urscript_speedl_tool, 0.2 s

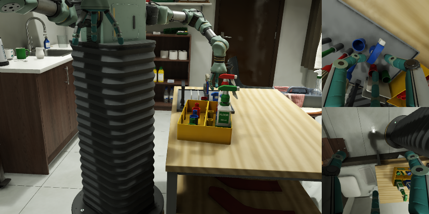R -210 87 964, 0 100 0, 66 0 75, 142, tips 0 -82 147, 71 41 147, -71 41 147. L 341 416 1640, 0 100 0, 83 0 -56, 50, tips 0 33 147, 29 -16 147, -28 -16 147. Base. Camera 525, 0 31 95, 100 -1 0

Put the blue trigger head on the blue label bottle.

speedl(in_tool([0.000, 0.000, 0.000, 0.00, 0.00, 0.00]), a=5) # right
rq_move(0) # right
set_thumb([0.000, 0.000, 0.000]) # right
set_index([0.000, 0.000, 0.000]) # right
set_middle([0.000, 0.000, 0.000]) # right
speedl(in_tool([0.000, -0.002, 0.097, 0.00, 0.00, 0.00]), a=5) # left
rq_move(166) # left
set_thumb([0.000, 0.000, 0.000]) # left
set_index([0.000, 0.000, 0.000]) # left
set_middle([0.000, 0.000, 0.000]) # left
set_base([0.000, 0.000, 0.00])
